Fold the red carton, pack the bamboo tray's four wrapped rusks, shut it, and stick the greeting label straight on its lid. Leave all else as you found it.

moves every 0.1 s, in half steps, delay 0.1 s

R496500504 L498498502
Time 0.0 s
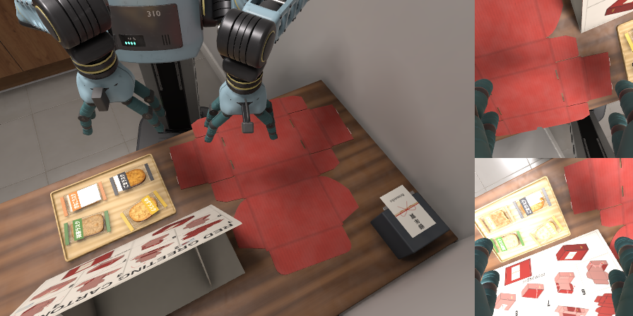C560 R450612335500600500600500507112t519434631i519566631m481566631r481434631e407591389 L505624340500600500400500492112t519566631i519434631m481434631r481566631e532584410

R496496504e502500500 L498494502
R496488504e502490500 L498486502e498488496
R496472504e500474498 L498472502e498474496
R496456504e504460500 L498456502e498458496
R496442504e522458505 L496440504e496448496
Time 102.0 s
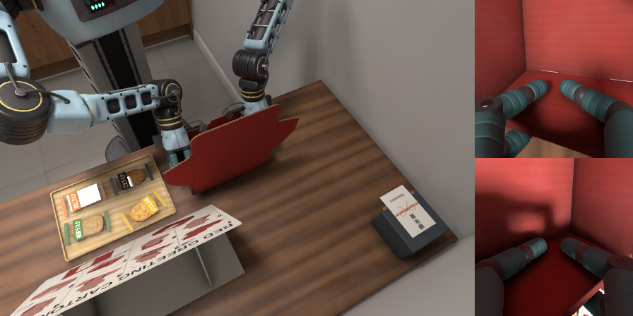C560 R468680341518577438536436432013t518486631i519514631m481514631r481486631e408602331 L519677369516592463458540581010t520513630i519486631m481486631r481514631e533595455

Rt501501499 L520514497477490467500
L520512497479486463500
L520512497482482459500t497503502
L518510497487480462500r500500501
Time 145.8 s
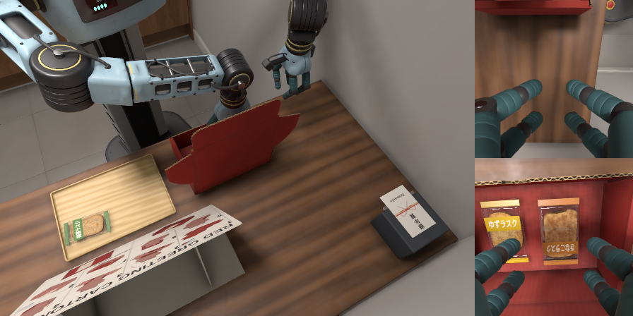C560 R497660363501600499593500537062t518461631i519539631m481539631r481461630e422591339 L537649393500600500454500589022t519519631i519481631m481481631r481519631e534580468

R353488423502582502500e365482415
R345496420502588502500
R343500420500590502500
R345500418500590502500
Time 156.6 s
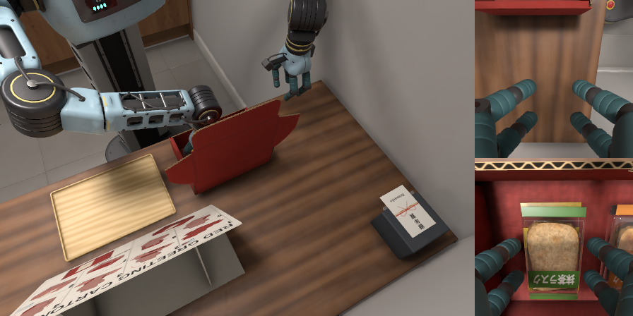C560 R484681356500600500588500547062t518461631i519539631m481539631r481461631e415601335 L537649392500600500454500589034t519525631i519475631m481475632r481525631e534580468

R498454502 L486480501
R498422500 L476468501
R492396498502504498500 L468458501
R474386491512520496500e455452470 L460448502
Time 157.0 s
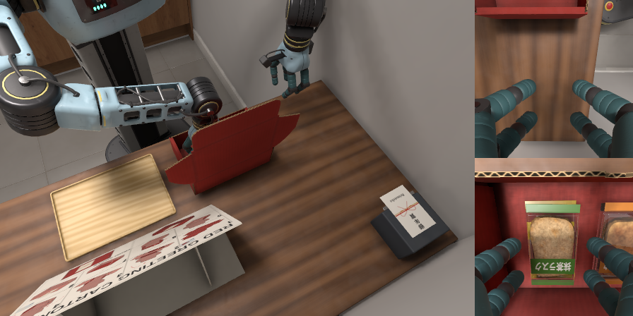C560 R484670356500600500588500547062t518461632i519539631m481539631r481461631e413596333 L535645392500600500454500589034t519525631i519475631m481475632r481525631e534578468

R449388484524540493500e420460457 L454440502500502500500
R425408475538562491500e380472448 L450432502
R407430469546576488500 L448428502
R397446466552584486500 L446426500
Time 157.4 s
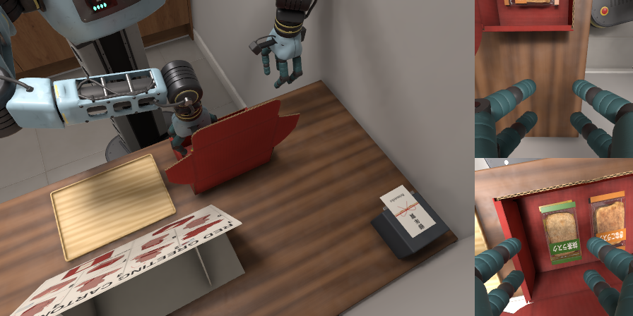C560 R477656354506599512596491525062t518461632i519539631m481539631r481461631e403591327 L528636393500600500455500589034t519525631i519475631m481475632r481525631e533576469

R393454466552588486500 L446426502
R391456466554590486500 L446426502e492466490
R391456468554590486500 L448426502
R391458468554590486500 L450428502
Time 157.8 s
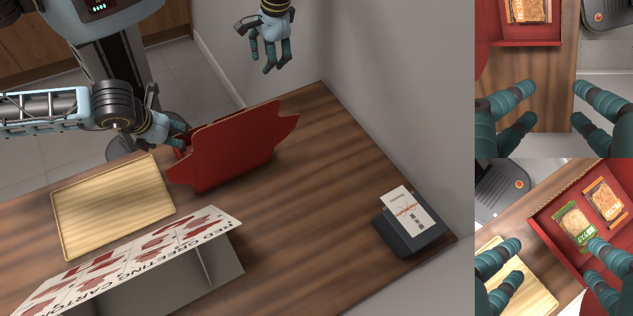C560 R460648348526591532595482473062t518461632i519539631m481539631r481461631e374592323 L520624393500600500455500589034t519525631i519475631m481475632r481525631e532571469

R393458470554588486500 L452434502
R397460472552584486500 L458440504
R403462474548580488500 L462448503
R419468479540566490500 L470460503500502502500
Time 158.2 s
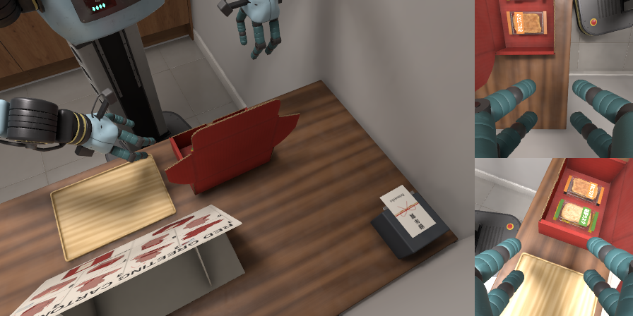C560 R444641343551577538569490428062t518461632i519539631m481539631r481461631e343591332 L512613393500600500455500589034t519525631i519475631m481475632r481525631e531566467

R439476484532550493500 L478470503
R466486491520530495500 L488482502
R484494497510516498500 L496490502500500500500
hold
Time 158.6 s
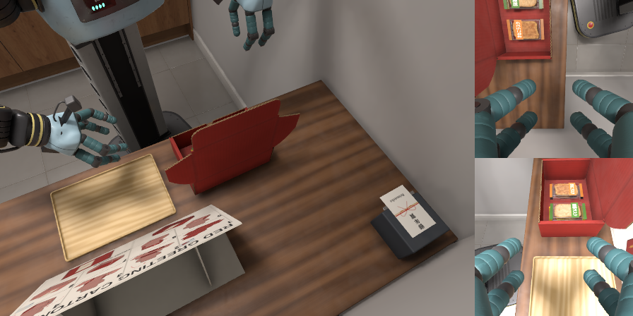C560 R434637341564569534546501411062t518461632i519539631m481539631r481461631e327588345 L509608393500600500455500589034t519525631i519475631m481475632r481525631e530564466

R498498502
hold
hold
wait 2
R500500504
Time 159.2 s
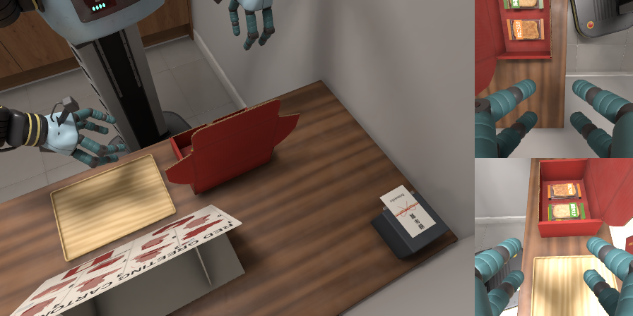C560 R434637340565568534544502410062t518461632i519539631m481539631r481461631e326588346 L509608393500600500455500589034t519525631i519475631m481475632r481525631e530564466

hold
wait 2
B501500500
B508499502
B521498504
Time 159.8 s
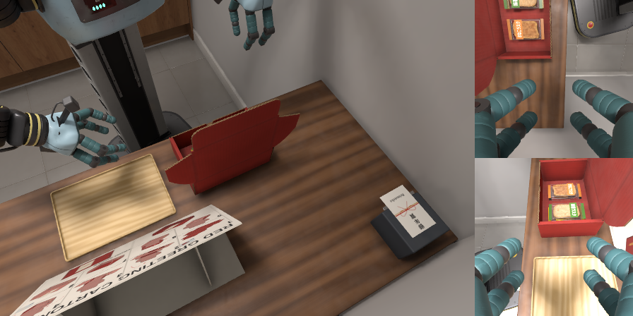C560 R434637341565568534544502410062t518461632i519539631m481539631r481461631e326588346 L509608393500600500455500589034t519525631i519475631m481475632r481525631e530564466

B534497506
B540497507
B538497507
B528498505
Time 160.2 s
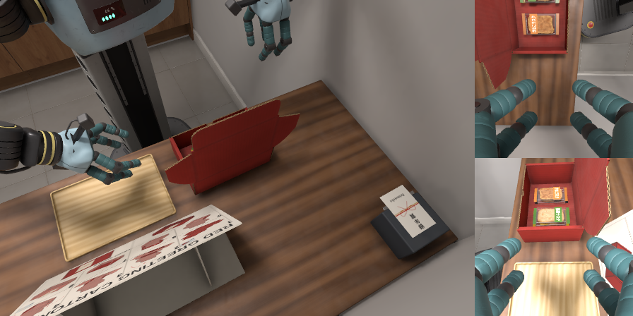C560 R447637327564568535546502411062t518461632i519539631m481539631r481461631e339588331 L521609381500600500453499588034t519525631i519475631m481475632r481525631e539564455

B513499503
hold
hold
hold
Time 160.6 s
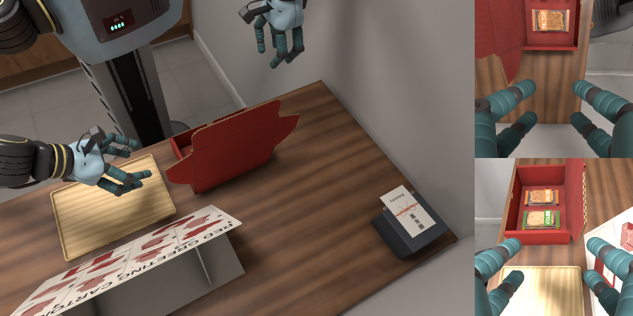C560 R449637326564568535547502412062t518461632i519539631m481539631r481461631e341588329 L522608380500600500453500588034t519525631i519475631m481475632r481525631e541564454

L506504494
hold
hold
hold
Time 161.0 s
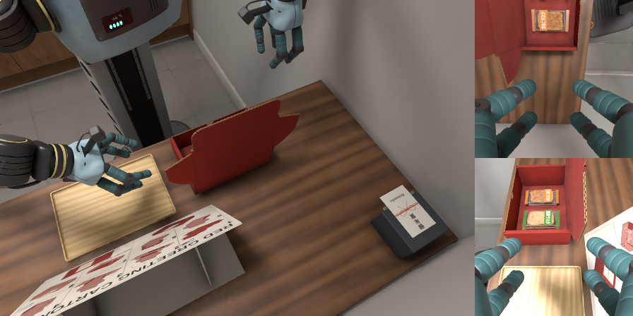C560 R449637325564568536547502412062t518461632i519539631m481539631r481461631e341588328 L523609379500600500453500588034t519525631i519475631m481475632r481525631e541564453

hold
hold
hold
hold
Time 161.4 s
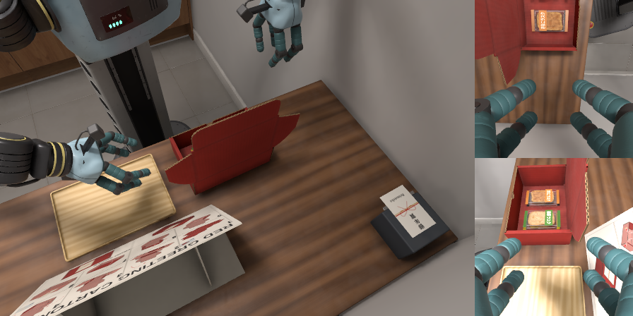C560 R449637326564568535547502412062t518461632i519539631m481539631r481461631e341588328 L522608380500600500453500588034t519525631i519475631m481475632r481525631e541564453

R500508502e500510500 L500508502e500510500
R498522504e500524500 L498522504e500524500
R498542504e502542498 L498542504e500542500
R500556502e502552498 L500556502e502554500
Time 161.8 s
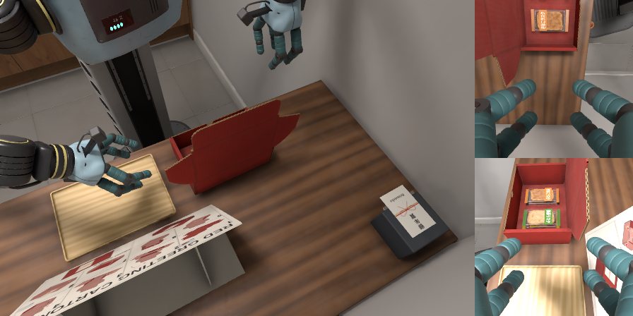C560 R449639326564568535547502412062t518461632i519539631m481539631r481461631e341589328 L522610380500600500453500588034t519525631i519475631m481475632r481525631e541565453

R500562500e502556498 L500564502e502558500
R500558500e502554498 L500558502e502556500
R498544502e500550500 L498544502e500550498
R498526504e500536500 L498524502e498534498
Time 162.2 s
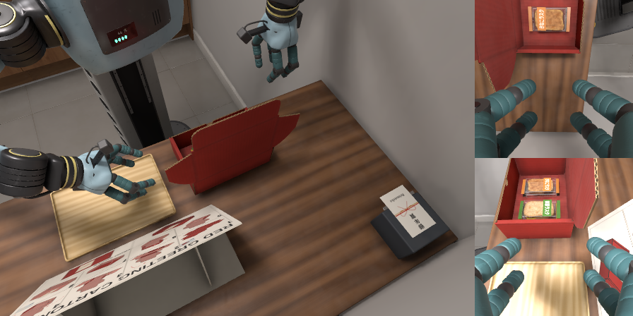C560 R449650326564568535547502412062t518461632i519539631m481539631r481461631e341600328 L522621380500600500453500588034t519525631i519475631m481475632r481525631e542576453

hold
hold
hold
R500500502
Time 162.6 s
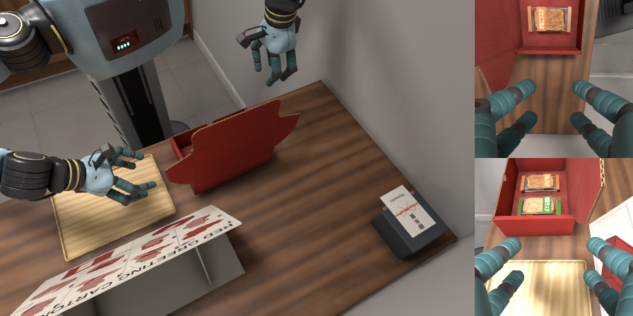C560 R449651326564568535547502412062t518461632i519539631m481539631r481461631e341602328 L522622380500600500453500588034t519525631i519475631m481475632r481525631e541578453

hold
Rt500501500i500499500m500499500r500501500
R502500498t500505500i500490500m500495500r500510500 L492496496498500502500
R506500494 L479490487498500504500
R511500486500500498500t500505500i500495500m500495500r500505500 L463478469494500508500
R517502479502500496500t500505500i500496500m500495500r500504500 L444468454492500512500
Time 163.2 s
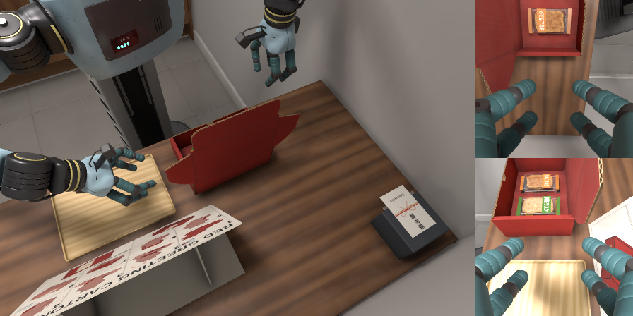C560 R449651325564568535547502412052t518465632i519533632m481536631r481467631e341602328 L521622379499600500453500588034t519525631i519475631m481475632r481525631e541578452

R521502471t500505500m500495500 L428460439491500516500
R525504467502500496500t500502499i500496499r500504499 L415454429489500520500e480478435
R529504461502500494500t500506498i500491498m500491498r500510498 L409450423489500522500e473476429
R532504457502500494500t500501500i500500499m500498500r500501500 L407448419487500523500e469478427
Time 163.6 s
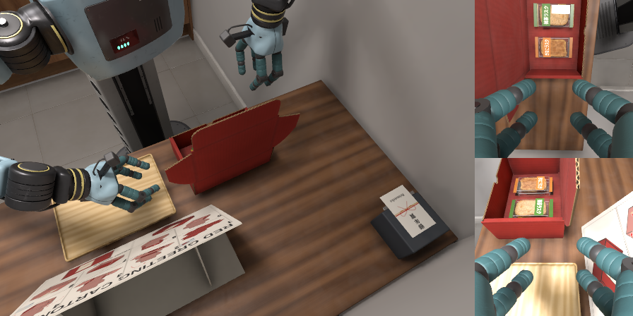C560 R453652320565566537547502412042t518471631i519528631m481530631r481472631e346604323 L509615368490599495453500588034t519525631i519475631m481475632r481525631e538574441

R534504457502500494500i500502500r500498500 L411450413489500520500e463482419
R532502459502500494500i500504501r500496501 L420454407491500516500e455484414
R531502463t500499500 L438466400492500512500e449490410
R525502469502502496500m500501500 L460482399e445496410
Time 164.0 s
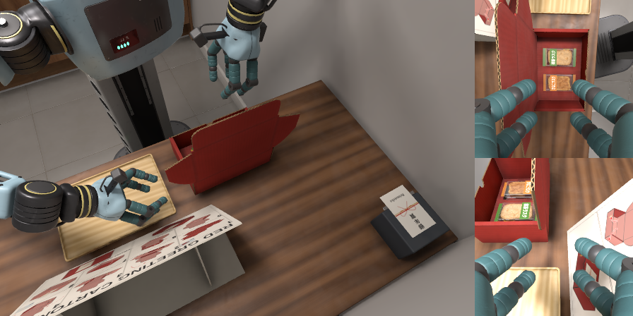C560 R458652314567564538548502412041t518471631i519528631m481528631r481472631e350605320 L496608355480598490453499588034t519525631i519475631m481475632r481525631e533572431

R521502475502502496500 L485498413498500504500
R517500481 L503508432
R512500490 L512512458500500502500
hold
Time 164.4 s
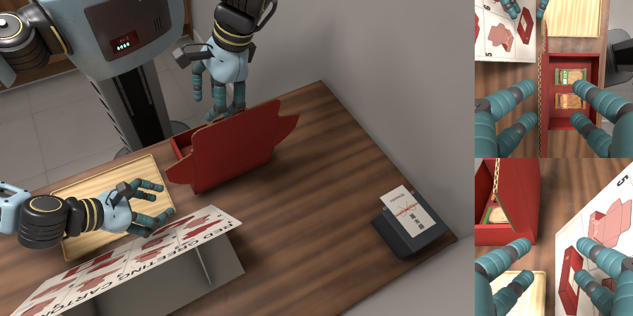C560 R462653308569562538547502412042t518471631i519529631m481529631r481471631e355607317 L492607339477597490453498588034t519525631i519475631m481475632r481525631e524572416

hold
hold
R500498502
hold
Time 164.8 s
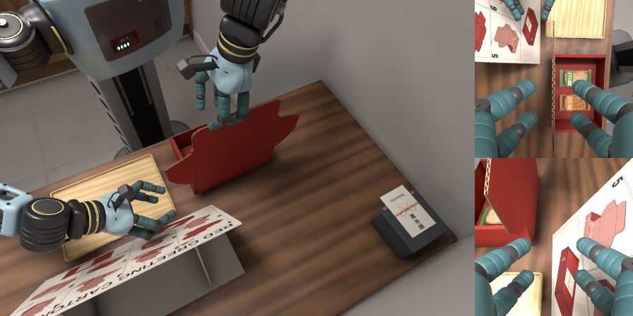C560 R462653308569562538547502412042t518471631i519529631m481529631r481471631e355607317 L493607337476597490453498588034t519525631i519475631m481475632r481525631e524573415

hold
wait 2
L502498504
hold
hold
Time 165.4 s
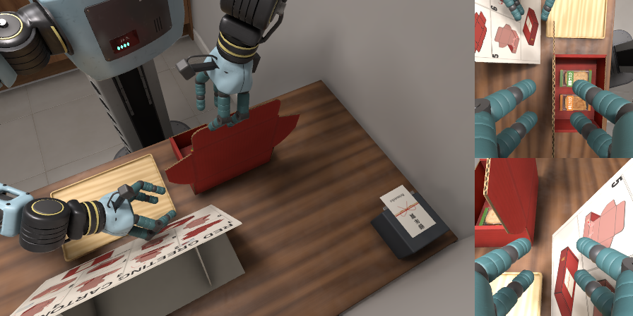C560 R462653308569562538547502412042t518471631i519529631m481529631r481471631e355607317 L493607337476597489453498588034t519525631i519475631m481475632r481525631e524573415

L500498504
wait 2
R504498506500500498500 L500514504t500495500i500506500m500506500r500495500
R508498506502500496500 L500528504
R512500508 L500540504t500495500i500506500m500506500r500495500
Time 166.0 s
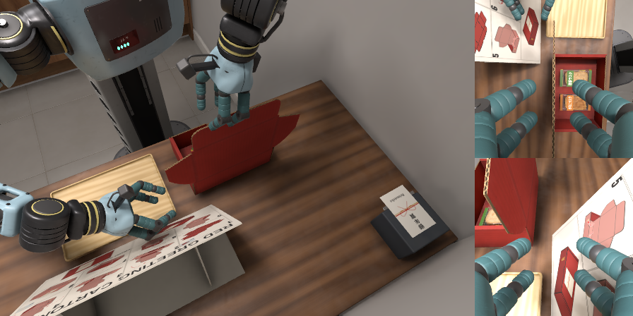C560 R462653308569562538547502412042t518471631i519529631m481529631r481471631e355607317 L493608337476597489453498588031t519524631i519476631m481476632r481524631e524573415

R514500509502500496500 L502542504t500495500i500506500m500506500r500495500
R514500511502500494500 L502542502t500495500i500506500m500506500r500495500
R517500513502500494500 L500540504t500495500i500506500m500506500r500495500
R517500513504500494500 L500530504t500495500i500506500m500506500r500495500
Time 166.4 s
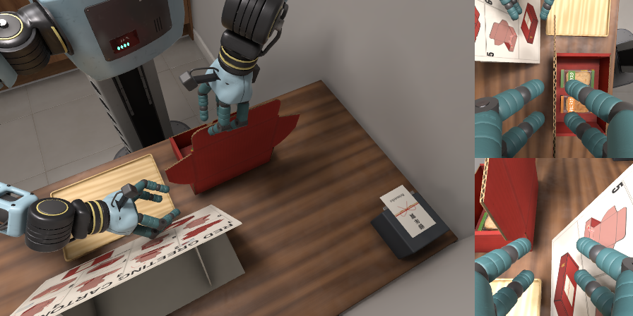C560 R465653309571559539547502412042t518471631i519529631m481529631r481471631e356607316 L493615337476597490453498588015t519516631i519485631m481485632r481517631e526577416

R519500515504500494500 Lt500495500i500506500m500506500r500495500
R519500515 Lt500495500i500506500m500506500r500495500
R517498515502500494500 Lt500494500i500506500m500506500r500495500
R513498516 Lt500494500i500505500m500505500r500495500
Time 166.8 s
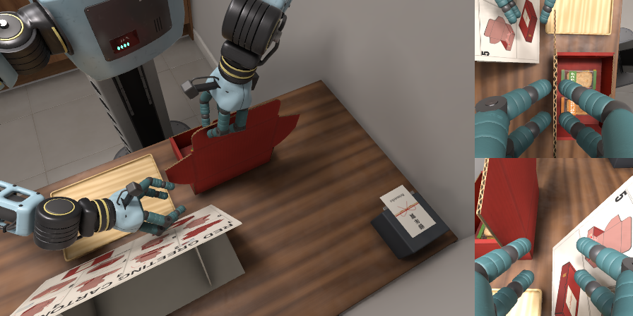C560 R468653311572556540547502412042t518471631i519529631m481529631r481471631e357608315 L493618337476597489453498588004t519511631i519491631m481490632r481512631e527577416

R511498516 L500500502t500499500i500501500m500502500r500495500
R509498514 L500504502t500497498i500503498m500504498r500498499
R509498514 L500508502t500489494i500517491m500518491r500486493
R509498516 Lt500480489i500529481m500529481r500474483
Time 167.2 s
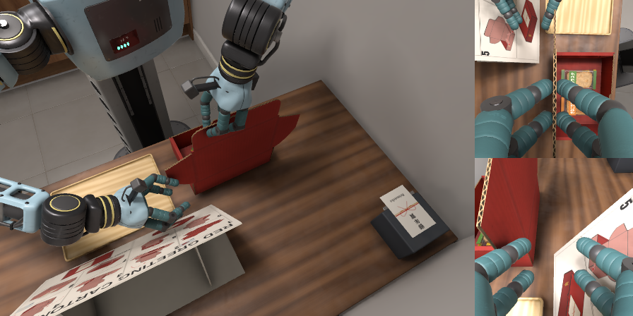C560 R470653313573555540547502412042t518471631i519529631m481529631r481471631e358609315 L493618337476597489453498588000t519508631i519493631m481493632r481509631e527578416

R509498522 L500506504t500475485i500536474m500536473r500466476
R501500532 Li500535475m500535474r500467477
R492498540 Li500534475
R488498548
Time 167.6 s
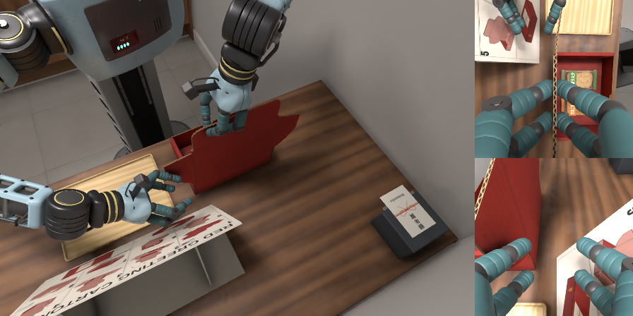C560 R471653315573555540547502412042t518471631i519529631m481529631r481471631e358609315 L493619337476597489453498588000t519507630i519495631m481495631r481507630e527578416

R490498554
R500498558
R510498558t500498500
R524498555
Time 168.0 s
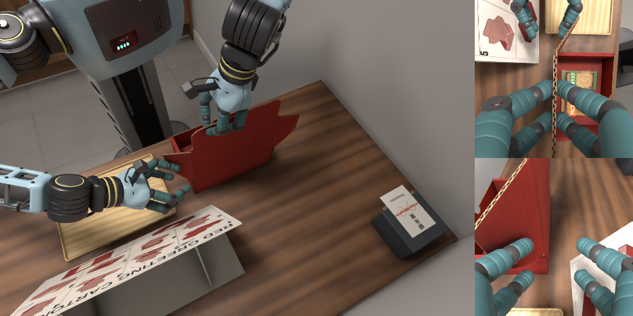C560 R469653323574555540547501412039t518474630i519529631m481529631r481471631e355608317 L493619337476597490453498588000t519507630i519495631m481495631r481507630e527578416

R534498549t501495501e527498483
R544498540t501494502e537502479 Le498494500
R549498530t501494502e547502476
R551500518t500495501
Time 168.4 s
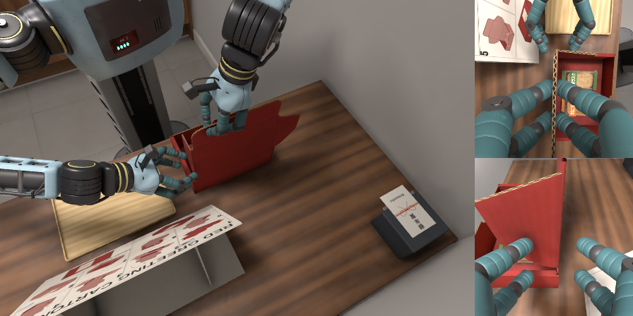C560 R474653331573555540547502412042t519471631i519529631m481529631r481471631e360608314 L493619337476597490453498588000t519507630i519495631m481495631r481507630e527577416

R550500506
R546500496t500499500
R542500492t500501500
R534500489t500503499 L500504502
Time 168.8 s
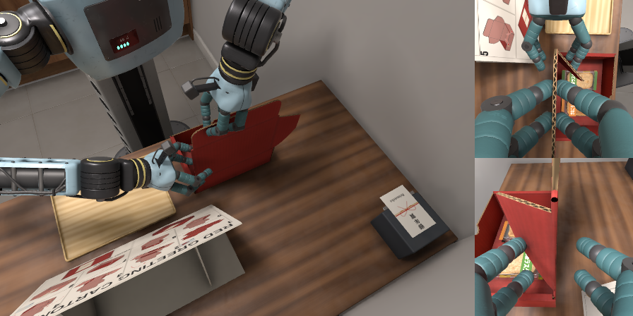C560 R482653332573555541548502412047t519467632i519529631m481529631r481471631e368609311 L493619337476597489453498588000t519507630i519495631m481495631r481507630e527577416

R528500487
R518500489t500504499
R508498494t500504500
R488498502t500503500i500494499m500494499r500506499
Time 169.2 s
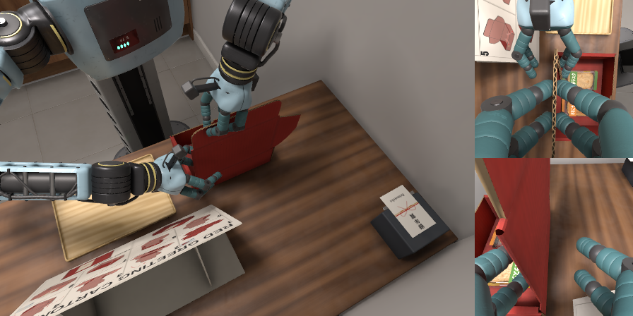C560 R486653330573555541548502412045t519468631i519529631m481529631r481471631e371610310 L493619337476597489453498588000t519507630i519495631m481495631r481507630e527577416

R466498507t500506498i500488497m500488497r500513497
R438498498t500509498i500485496m500485496r500516496
R417498485t500505499i500493498m500493498r500508498
R413500475t500505500i500497500m500497500r500504500
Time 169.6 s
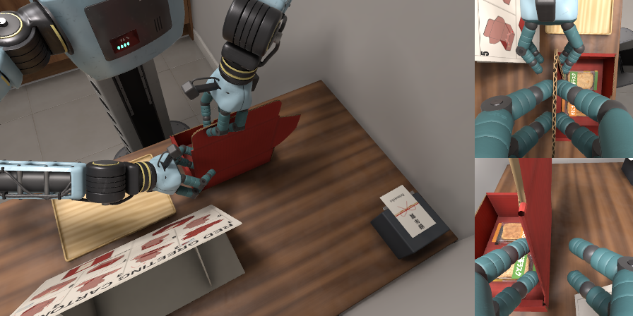C560 R480653330574555540547501412027t519474630i519517628m481517628r481482629e363609313 L493619337476596489453498588000t519507630i519495631m481495631r481507630e527577416

R423500473t500495502i500512503m500513503r500488503
R447500482t500495502
Rt500496501i500510502m500510502
hold
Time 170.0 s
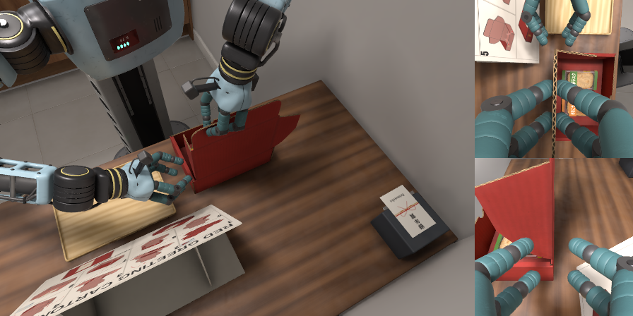C560 R470653326574554540547501412036t519472631i519524631m481525631r481476631e355608317 L493619337476597489453498588000t519507630i519495631m481495631r481507630e527577416

hold
hold
hold
L500500502
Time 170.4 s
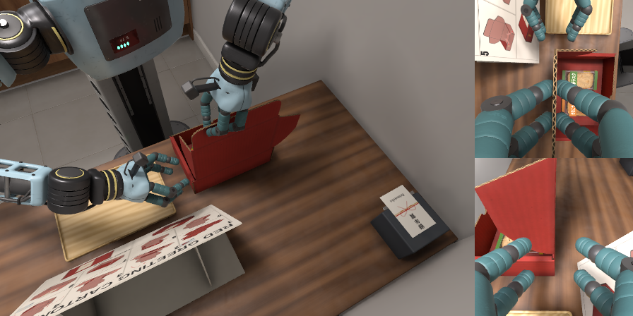C560 R468653326573555540547502412041t519471631i519528631m481528631r481471631e354607317 L493619337476597490453498588000t519507630i519495631m481495631r481507630e527577416

hold
hold
hold
Lt500477486r500468476
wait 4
Rt500504499i500496499m500496499r500505499 Lt500488494i500518490m500519489r500483490
Rt500511497i500485496m500485496r500515496 Lt500501500i500499500m500499500r500501500
Rt500505499i500494499m500493499r500506499 Lt500503500i500497500m500497500r500503500
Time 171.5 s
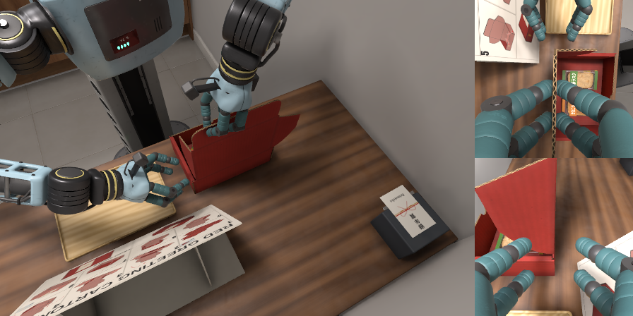C560 R468653326573555540547502412040t519472631i519528631m481528631r481472631e354607317 L493619337476597489453498588000t519507630i519494631m481495631r481507630e527577416

Rt500510498i500484496m500484496r500515496 Lt500504500i500495500m500496500r500504500
Rt500496502i500505502m500506502r500495502 Lt500510500i500488500m500487500r500510500
Ri500507502r500493502 L500498504t500520500i500479500m500478499r500520500
Rt500494501 Lt500516500m500482499r500516500
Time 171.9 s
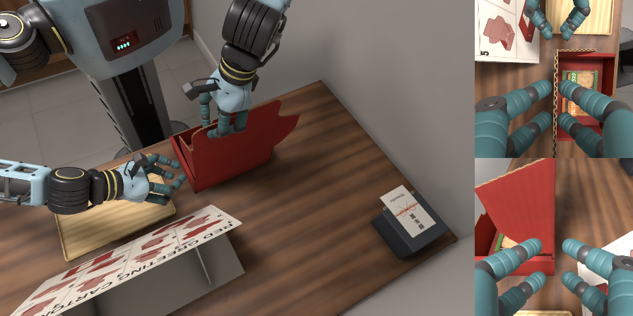C560 R468653326573555540547502412018t519481630i519516629m481516629r481484629e354607317 L493619337476597490453498588008t519513631i519488631m481489631r481513630e527577416

Li500489500m500489500r500510500
Rt500499500 Lm500496500
hold
R494490498
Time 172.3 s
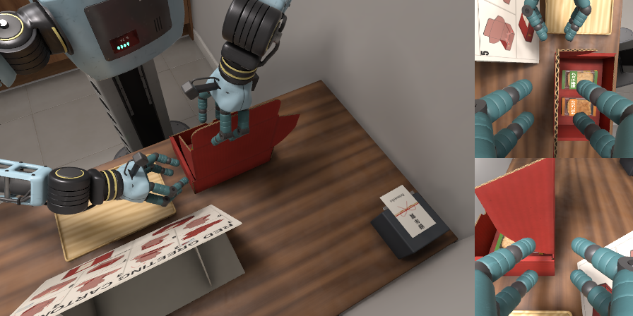C560 R468653326573555540547502412033t519475631i519524631m481525631r481475631e354607317 L493619337476597490453498588041t519529631i519472631m481472631r481528631e527577416

R484476495498500504500
R470454489496502508500 L500490502
R455434486494502512500 L498474502
R455410486493502516500 L502450504500502500500
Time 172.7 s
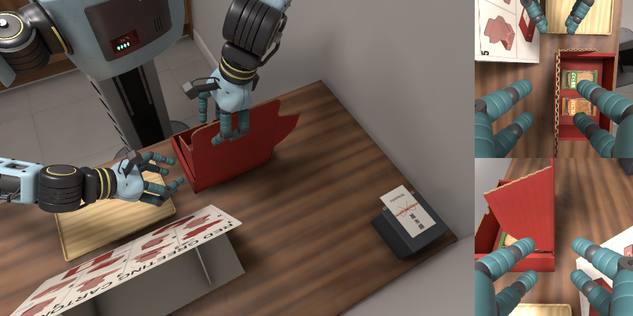C560 R465649324572557539547502412034t519475631i519525631m481525631r481475631e352606319 L493618337476597490453498588041t519529631i519471631m481471631r481528631e527577416

R466388491489502522500 L510424508500504502500
R482370497483500529500 L539424521496504506500
R498358504481500535500 L584444541493502514500e536500549
R516352511477500537500 L624474559489500520500e563522578
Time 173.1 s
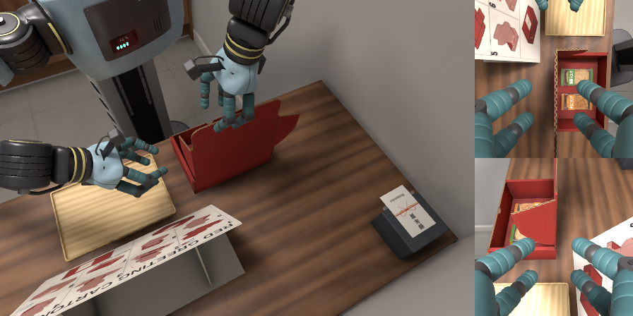C560 R459631322565568535546502411034t519475631i519525631m481525631r481475631e349603321 L496607338474596489454498589041t519529631i519471631m481471631r481528631e525574416

R537354521477500539500 L649492572485500525500e572536593
R565374536477500539500e654436440 L655502578485500525500e564542592
R600408550481500535500e680426453 L657504578485500525500e551544584
R629444565483500531500e695426475 L653516568485500527500e539548567
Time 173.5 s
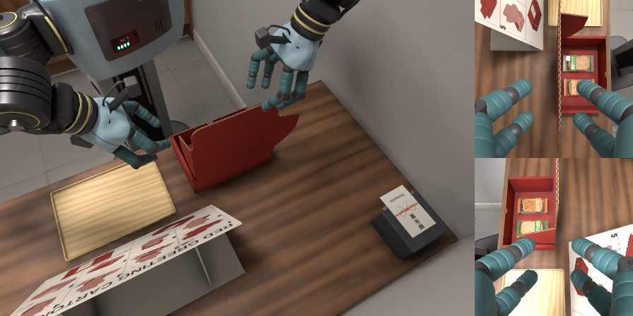C560 R466609325548584526546501411034t519475631i519525631m481525631r481475631e366596311 L519605349462590481455499589041t519529631i519471631m481471631r481528631e536578430

R647472573487500527500e698432499 L648538554483500533500e530556541
R655488576487500525500e695440523 L631568531481500539500
R657494576489500522500e692444549 L610596506482498543500
R649496572489500520500 L584616489482498543500
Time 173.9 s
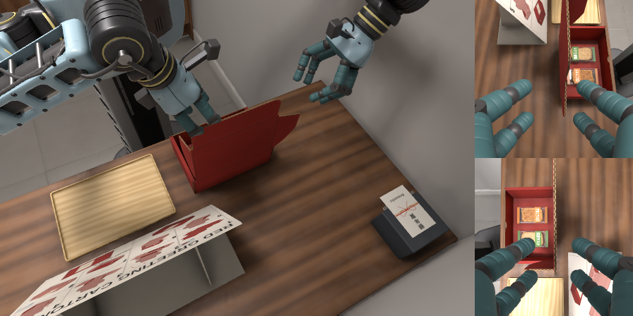C560 R492604337532593519546502411034t519475631i519525631m481525631r481475631e406582311 L545614356442577472455499589041t519529631i519471631m481471631r481528631e542590438

R633498567491500516500 L555630482481498539500
R604506554492500512500 L529634485483498535500
R572518539494500508500 L506630490485498527500
R541524522 L494614496489498520500
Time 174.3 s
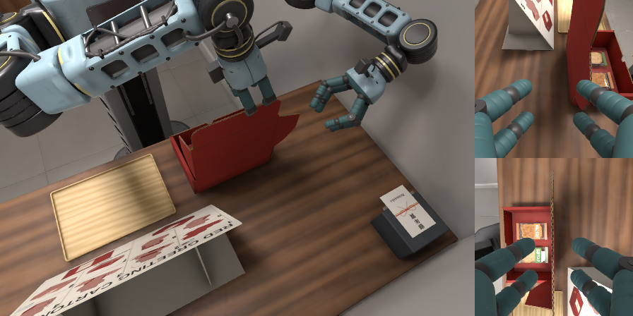C560 R510605346523596515546503411034t519475631i519525631m481525631r481475631e425578321 L552632354429561466455498589041t519529631i519471631m481471631r481528631e542601433

L488590498493500514500
L490560500496500510500
L490532500498500504500
hold
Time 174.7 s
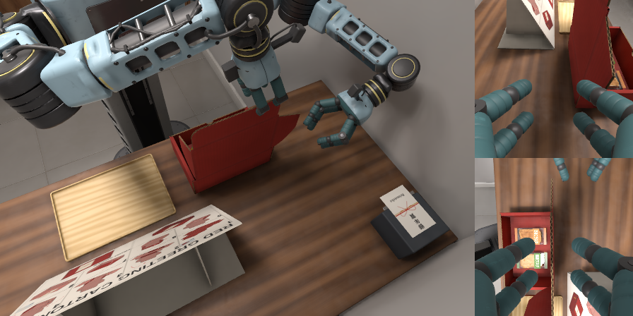C560 R514607348522597514546502411034t519475631i519525631m481525631r481475631e431578324 L551647353424553463455497589041t519529631i519471631m481471631r481528631e540612429

hold
hold
hold
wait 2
R494500500 L494498500
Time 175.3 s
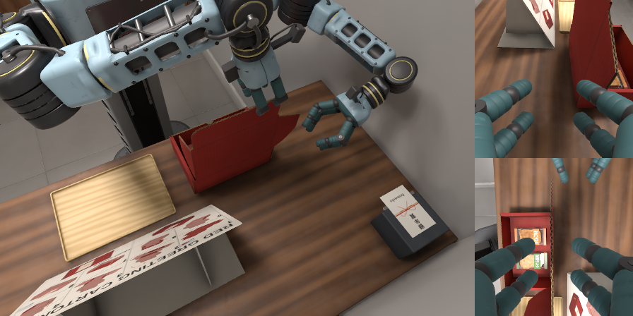C560 R514607348522597514546502411034t519475631i519525631m481525631r481475631e431578324 L551647353424553463455498589041t519529631i519471631m481471631r481528631e540612430

R492500498 L492498500
hold
L492496500
hold
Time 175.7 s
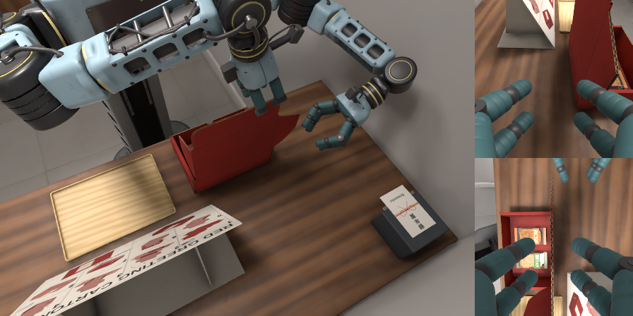C560 R513607347522597514546502411034t519475631i519525631m481525631r481475631e430579324 L551647353424553463455498589041t519529631i519471631m481471631r481528631e540612430

hold
hold
R496512502t500505500i500495500m500495500r500505500 L494498500
R496526502 L492500500498500502500
R496538504t500505500i500495500m500495500r500505500 L490500502
